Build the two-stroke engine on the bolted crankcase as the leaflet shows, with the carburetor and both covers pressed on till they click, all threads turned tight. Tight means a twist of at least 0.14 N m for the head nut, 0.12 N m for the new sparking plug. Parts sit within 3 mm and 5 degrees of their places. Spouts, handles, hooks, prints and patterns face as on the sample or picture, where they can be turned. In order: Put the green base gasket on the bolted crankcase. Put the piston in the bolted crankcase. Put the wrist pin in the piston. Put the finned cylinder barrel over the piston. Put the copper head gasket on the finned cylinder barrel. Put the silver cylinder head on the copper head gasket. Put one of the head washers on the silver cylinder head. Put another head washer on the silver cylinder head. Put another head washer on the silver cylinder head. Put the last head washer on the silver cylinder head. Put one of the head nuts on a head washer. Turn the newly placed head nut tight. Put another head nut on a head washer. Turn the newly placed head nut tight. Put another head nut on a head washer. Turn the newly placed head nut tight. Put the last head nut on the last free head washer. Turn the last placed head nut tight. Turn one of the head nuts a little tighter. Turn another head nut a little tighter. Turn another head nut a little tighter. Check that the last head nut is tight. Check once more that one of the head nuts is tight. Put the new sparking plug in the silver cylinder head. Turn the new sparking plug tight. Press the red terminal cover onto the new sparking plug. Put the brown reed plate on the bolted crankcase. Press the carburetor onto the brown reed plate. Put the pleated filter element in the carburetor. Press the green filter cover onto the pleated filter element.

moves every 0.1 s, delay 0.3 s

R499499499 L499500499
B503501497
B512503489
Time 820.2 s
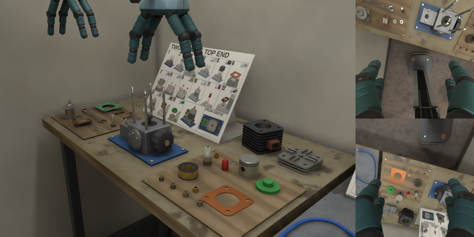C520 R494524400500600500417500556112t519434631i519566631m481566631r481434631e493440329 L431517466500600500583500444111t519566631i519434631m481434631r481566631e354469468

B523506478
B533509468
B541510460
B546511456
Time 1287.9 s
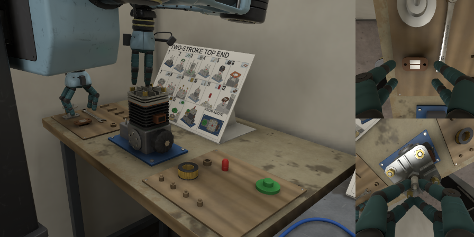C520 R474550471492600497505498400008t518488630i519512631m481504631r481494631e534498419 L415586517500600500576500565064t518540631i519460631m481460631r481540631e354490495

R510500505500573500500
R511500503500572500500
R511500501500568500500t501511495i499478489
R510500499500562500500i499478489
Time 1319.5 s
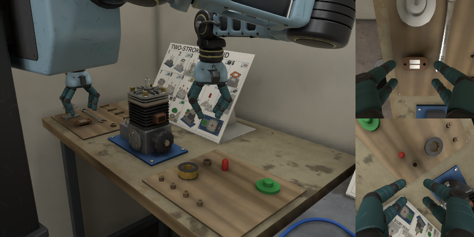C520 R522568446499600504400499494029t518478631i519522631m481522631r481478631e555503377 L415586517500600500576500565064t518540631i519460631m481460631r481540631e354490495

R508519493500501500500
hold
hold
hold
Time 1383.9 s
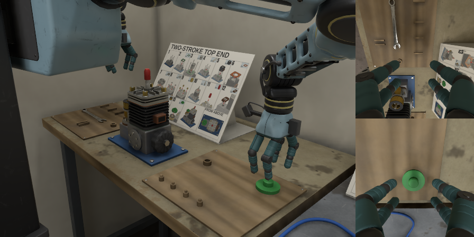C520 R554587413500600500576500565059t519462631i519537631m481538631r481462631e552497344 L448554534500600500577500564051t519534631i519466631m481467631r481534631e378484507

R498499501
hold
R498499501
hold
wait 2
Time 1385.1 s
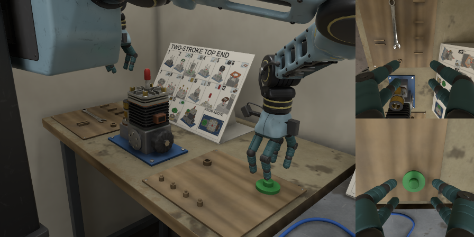C520 R553588413500600500576500565059t519462631i519537631m481538631r481462631e552497345 L448554534500600500577500564051t519534631i519466631m481467631r481534631e378484507

R499519499500500499500
R499514499
R499509499
R499505499
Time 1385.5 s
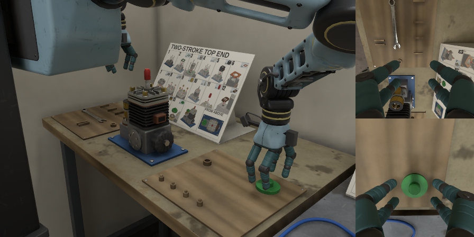C520 R553594413500600500576500565059t519462631i519537631m481538631r481462631e553500347 L448554534500600500577500564051t519534631i519466631m481467631r481534631e378484507

hold
hold
hold
Rt500505500i500495500m500495500r500505500
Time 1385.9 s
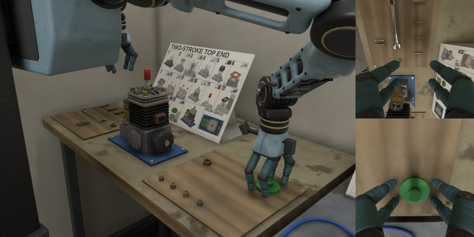C520 R553598413501600500576500565059t519462631i519537631m481538631r481462631e553501348 L448554534500600500577500564051t519534631i519466631m481467631r481534631e378484507

hold
Rt500505500i500495500m500495500r500505500
Rt500505500i500495500m500495500r500505500
Rt500505500i500495500m500495500r500505500
Rt500505500i500495500m500495500r500505500
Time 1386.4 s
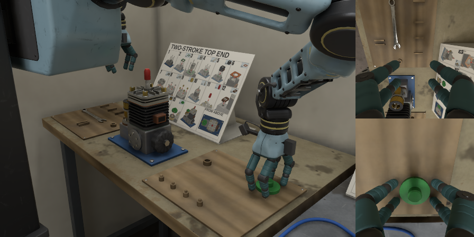C520 R553599413501600500576500565053t519465631i519535631m481535631r481465631e553502348 L448554534500600500577500564051t519534631i519466631m481467631r481534631e378484507

Rt500504500i500495500m500495500r500505500
Rt500499500i500501500m500495500r500501500
Rt500504500i500493499m500493499r500507499
Rt500509498i500485497m500486497r500515497
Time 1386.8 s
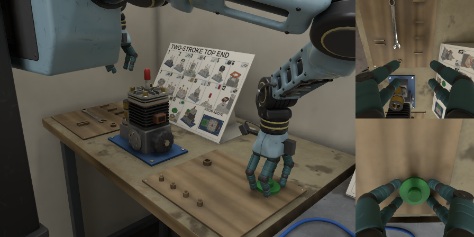C520 R553598413501600500576500565042t519471631i519530631m481529631r481470631e553502348 L448554534500600500577500564051t519534631i519466631m481467631r481534631e378484507

Rt500514496i500479494m500481494r500521494
hold
Rt499507499i500487497m500488497r500514497
Rr500513497
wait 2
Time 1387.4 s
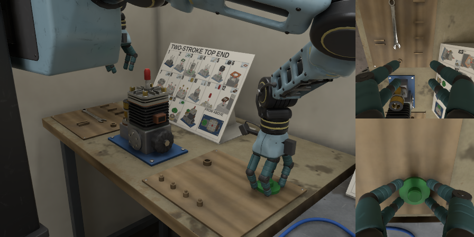C520 R553598413501600500576500565038t519474630i519528631m481527631r481472631e553502348 L448554534500600500577500564051t519534631i519466631m481467631r481534631e378484507

R499498499
R499495499
R499491500
R499488500
R499484500
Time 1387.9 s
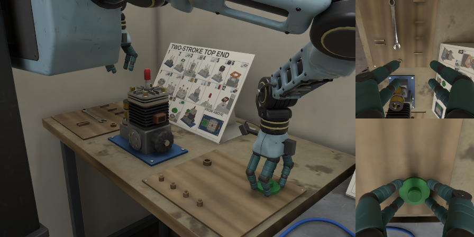C520 R553598413501600500576500565039t519473631i519528631m481527631r481472631e553501348 L448554534500600500577500564051t519534631i519466631m481467631r481534631e378484507

R499483499
R500487499
hold
hold
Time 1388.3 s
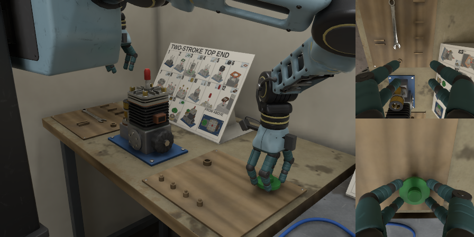C520 R553595413501600500576499565039t519473631i519528631m481527631r481472631e553500347 L448554534500600500577500564051t519534631i519466631m481467631r481534631e378484507

R499499500
hold
hold
R499496499
R499492499
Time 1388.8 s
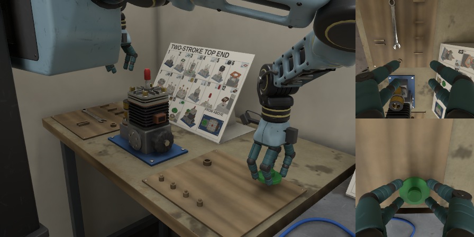C520 R553592413501600500576500565039t519473631i519528631m481527631r481472631e552499346 L448554534500600500577500564051t519534631i519466631m481467631r481534631e378484507

R499484500
R497475501
R490461507
R482450515
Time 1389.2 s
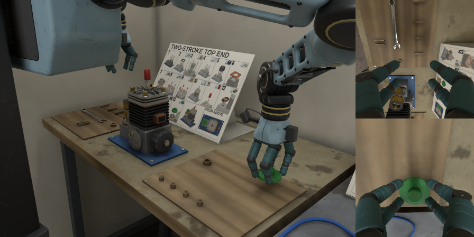C520 R553590413501600500576500565039t519473631i519528631m481527631r481472631e552498345 L448554534500600500577500564051t519534631i519466631m481467631r481534631e378484507

R472444523t500509498i500485496m500486496r500516496
R465444529t500511497i500483495m500484495r500518495e508495521
R459447534t500512496i500481494m500482494r500520494e511496532
R456450537t500511497m500482495e512497543
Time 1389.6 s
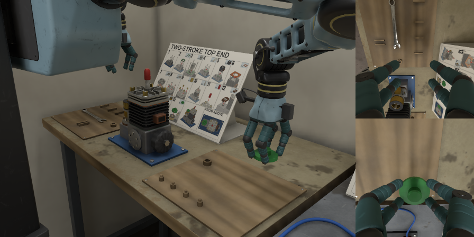C520 R549577416501600500576499565039t519473631i519528631m481527631r481472631e552496344 L448554534500600500577500564051t519534631i519466631m481467631r481534631e378484507

R454454539
R452457541
R450460542
R449462542500500501500
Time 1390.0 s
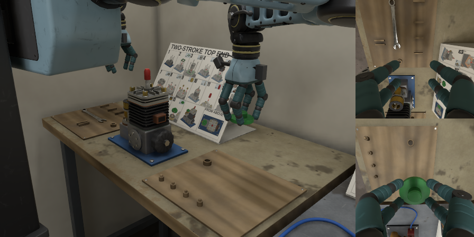C520 R536559427501600500576499565038t519474630i519527631m481527631r481472631e555494352 L448554534500600500577500564051t519534631i519466631m481467631r481534631e378484507

R448465543
R448467544
R447470545e480488572
R445473545
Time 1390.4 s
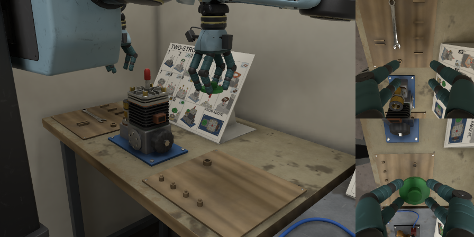C520 R519545442501600499576500565038t519474630i519527631m481526631r481472631e557494373 L448554534500600500577500564051t519534631i519466631m481467631r481534631e378484507

R444478545
R444482546
R444488547
R444496547
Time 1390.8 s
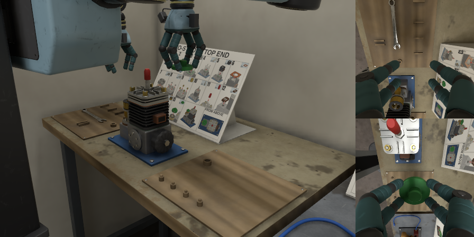C520 R501535458501600499576500565038t519474630i519527631m481526631r481472631e551490398 L448554534500600500577500564051t519534631i519466631m481467631r481534631e378484507

R445509546
R448522543
R456538537
R466552529
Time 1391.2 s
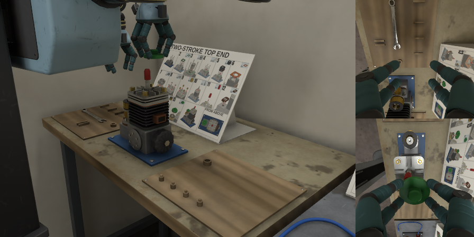C520 R481532474501600498576500565038t519474630i519527631m481526631r481472631e536487419 L448554534500600500577500564051t519534631i519466631m481467631r481534631e377484507

R478559520
R488559511
R495548505
R499535501
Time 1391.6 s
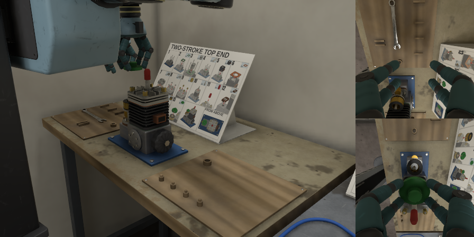C520 R466545487501600498576501565038t519474630i519527631m481526631r481472631e519490431 L448554534500600500577500564051t519534631i519466631m481467631r481534631e378484507

R500520500
hold
R501503498
R501501498
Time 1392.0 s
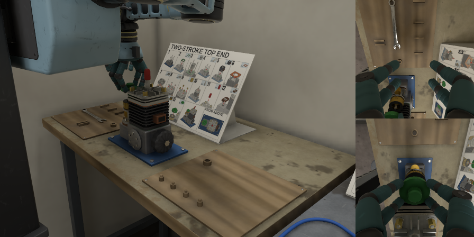C520 R463560489501600499576500565038t519474630i519527631m481526631r481472631e514498432 L448554534500600500577500564051t519534631i519466631m481467631r481534631e378484507

hold
hold
hold
hold
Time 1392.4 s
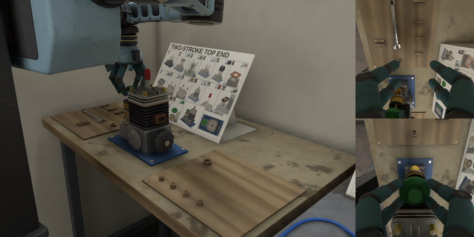C520 R463562489501600500576500565038t519474630i519527631m481526631r481472631e514499432 L448554534500600500577500564051t519534631i519466631m481467631r481534631e378484507

R501499498
R502499497
hold
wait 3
R500500499
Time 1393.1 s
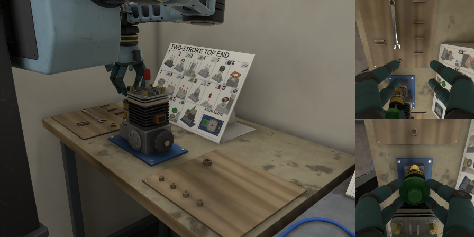C520 R464562489501600500576500565038t519474630i519527631m481526631r481472631e514499432 L448554534500600500577500564051t519534631i519466631m481467631r481534631e378484507

R499501499
R499503499500500499500
R499505499
R500506498
R500506498
R500506498
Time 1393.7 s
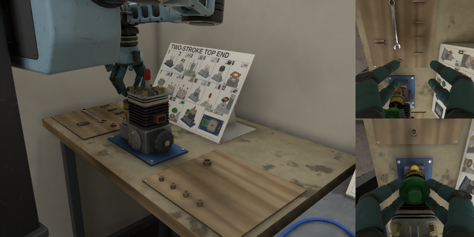C520 R464563489501600500576499565038t519474630i519527631m481526631r481472631e514499432 L448554534500600500577500564051t519534631i519466631m481467631r481534631e378484507

R500506499
R500506499
R500505498
R500504498
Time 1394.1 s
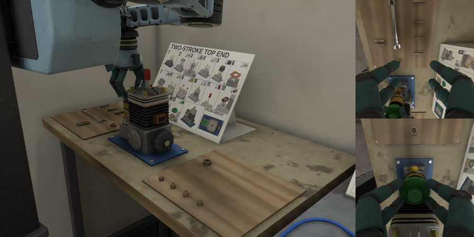C520 R463565489502600500576499565038t519474630i519527631m481526631r481472631e513500432 L448554534500600500577500564051t519534631i519466631m481467631r481534631e378484507

R500504498
R500503499
R500503498
R500503498
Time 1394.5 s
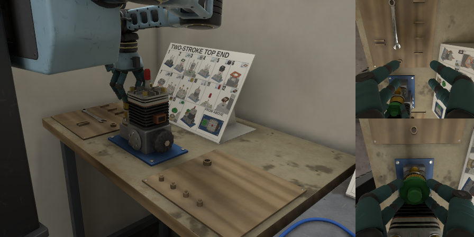C520 R464567489502600500576499565038t519474630i519527631m481526631r481472631e513501432 L448554534500600500577500564051t519534631i519466631m481467631r481534631e378484507

R500499498
hold
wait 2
Rt499510498i501480494m501482495r501519494
Ri501481495m501482495r501519495
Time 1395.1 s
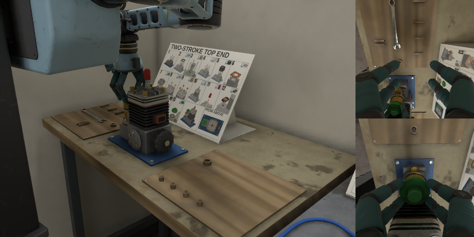C520 R463567489502600500576499565038t519474630i519528631m481527631r481473631e512501432 L448554534500600500577500564051t519534631i519466631m481467631r481534631e378484507

Rt499509498i501482495m501483495r501518495
R500500499t499512497i501478493m501480493r501521493
R500501499i501477493m501479493r501522493
R500502498t499513497i501477493m501479493r501523493
R500503498t499514497i501476492m501478493r501524492
R500505498t499516496i501473490m501474491r501527490
R500506498t499518494i501470488m501471489r501530488
R500507499t499519494i501468487m501470488r501531487
R501508499i501468487m501470487r501531487
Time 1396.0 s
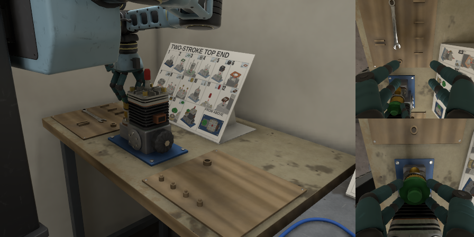C520 R463567489501600500576499565038t519474630i519527631m481526631r481473631e512501432 L448554534500600500577500564051t519534631i519466631m481467631r481534631e378484507

R501509499i501469488m501470488r501531488
hold
hold
R500507499
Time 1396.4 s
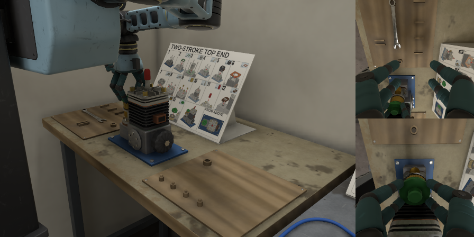C520 R463568489501600500576499565037t519474630i519527630m481526630r481473630e512501432 L448554534500600500577500564051t519534631i519466631m481467631r481534631e378484507

R500505499
R500503499
R500500499
R500499499
R500498499
hold
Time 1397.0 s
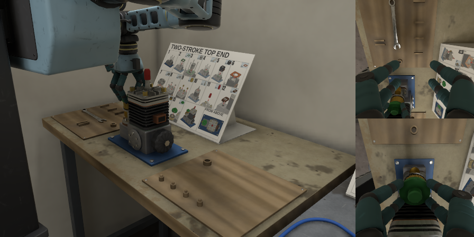C520 R463568489502600500576499565037t519474630i519527630m481526630r481473630e512501432 L448554534500600500577500564051t519534631i519466631m481467631r481534631e378484507

hold
hold
R500498498
R500497498
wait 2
R500499498
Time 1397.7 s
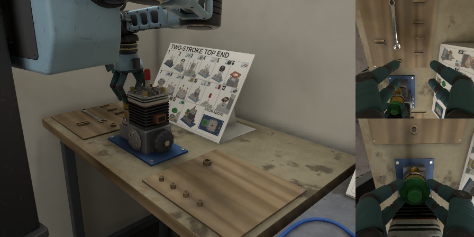C520 R463568489502600500576499565037t519474630i519527630m481526630r481473630e512501432 L448554534500600500577500564051t519534631i519466631m481467631r481534631e378484507

hold
hold
hold
R500499498
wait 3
Rt500518494i500470489m500471489r500530489
Rt500509498i500485496m500486496r500515496
Rt500499500i500501500m500501500r500499500
Rt499497500i500502500m500502500r500498500
Rt499496500i500504500m500504500r500496500
Rt500496500r500496500
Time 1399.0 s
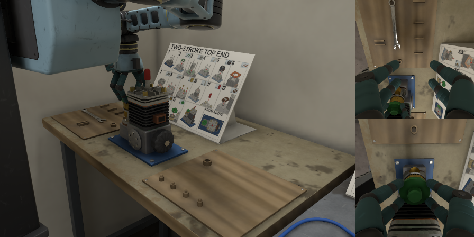C520 R464568489502600500576499565038t520474630i519528631m481527631r481473631e513501432 L448554534500600500577500564051t519534631i519466631m481467631r481534631e378484507

Rm500503500
hold
Rt500499500i500501500m500502500
hold
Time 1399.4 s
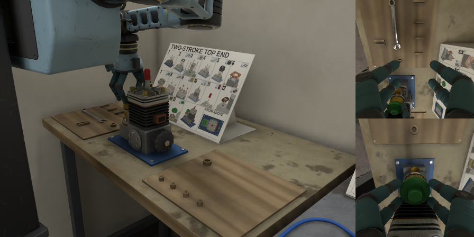C520 R463567489501600500576499565046t519469630i519532631m481531631r481469631e513501432 L448554534500600500577500564051t519534631i519466631m481467631r481534631e378484507

Rt499498500i500501500
Rt499498501
hold
Rm500501501
Rr500499500
Rt500493500i500508500m500508500r500492500
R500496499t500491500i500510501m500510500r500490501
R500492499
R500486499i500505500r500495500
R501482498
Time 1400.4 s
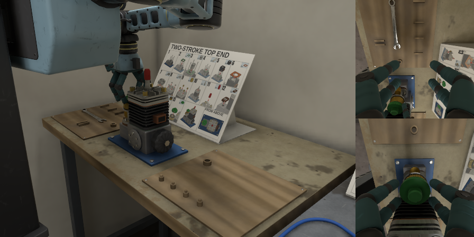C520 R463567489501600500576499565053t518465631i519534631m481535631r481466631e513501432 L448554534500600500577500564051t519534631i519466631m481467631r481534631e378484507

R501478498
R501472498
R500462499
R500452499
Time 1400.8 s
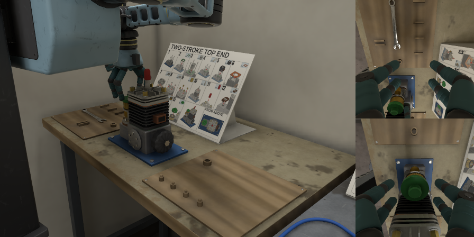C520 R463564489501600500576499565069t518458631i519542631m481543631r481458631e513499432 L448554534500600500577500564051t519534631i519466631m481467631r481534631e378484507

R499447499
R499448499
R499457499
R500469499
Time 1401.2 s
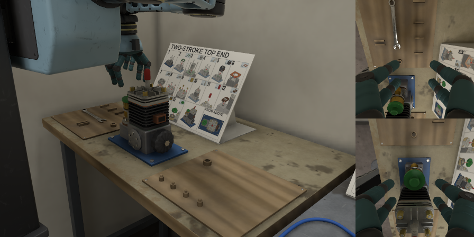C520 R464552489502600500576499565069t518457631i519543631m481543631r481457631e514494432 L448554534500600500577500564051t519534631i519466631m481467631r481534631e378484507

R500483498
hold
hold
hold
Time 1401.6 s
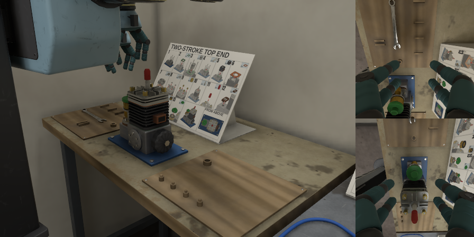C520 R463537489501600500576499565069t518457631i519543631m481543631r481457631e514487433 L448554534500600500577500564051t519534631i519466631m481467631r481534631e378484507

hold
hold
hold
hold
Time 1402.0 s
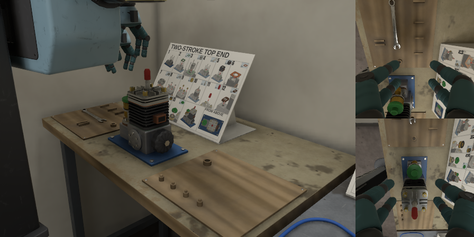C520 R463535489502600500576499565069t518457631i519543631m481543631r481457631e514486433 L448554534500600500577500564051t519534631i519466631m481467631r481534631e378484507

hold
hold
hold
hold
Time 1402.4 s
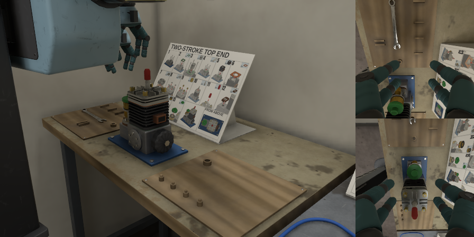C520 R463535489502600500576499565069t518457631i519543631m481543631r481457631e514486433 L448554534500600500577500564051t519534631i519466631m481467631r481534631e378484507

hold
hold
hold
hold
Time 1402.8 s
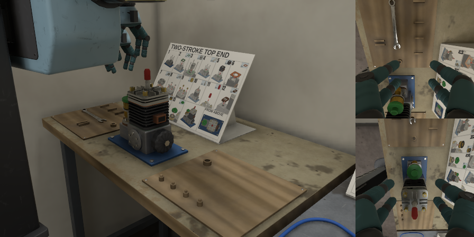C520 R463535489502600500576499565069t518457631i519543631m481543631r481457631e514486433 L448554534500600500577500564051t519534631i519466631m481467631r481534631e378484507

done
